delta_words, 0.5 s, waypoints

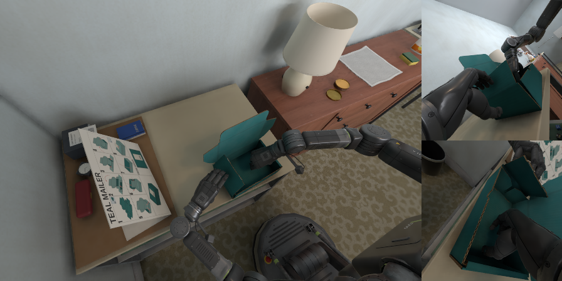R 244 808 335, 5 98 21, -93 12 -36, 28, tips 15 13 124, 16 70 125, 6 44 74, -10 40 66, -22 39 59. L 66 747 234, 49 56 67, -36 83 -43, 61, tips 15 -9 124, 21 -85 125, 4 -85 125, -13 -86 122, -27 -85 110. Base. Camera 1629, 3 87 50, 100 -4 0

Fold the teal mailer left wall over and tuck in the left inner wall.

R right 2 down 9 away 1 tipright 1 open 12t500499500i498525500m500500500r500500500l501500500 L right 30 down 8 away 14 tipnear 14 cw 12 tipleft 18 open 2t500501500i500500500m500500500r500499500l500499499 B500500500
